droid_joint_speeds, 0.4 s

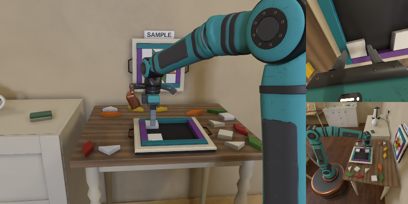R joints -4 6 104 0 69 -68, 703 40 46, 0 0 -100, -95 32 0, 61. Base. Camera -121 414 424, 86 -39 -31, -41 -91 1

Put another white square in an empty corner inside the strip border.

[0.11, -0.03, -0.07, 0.00, 0.10, -0.14, 0.33, 0.000, 0.000, 0.000]
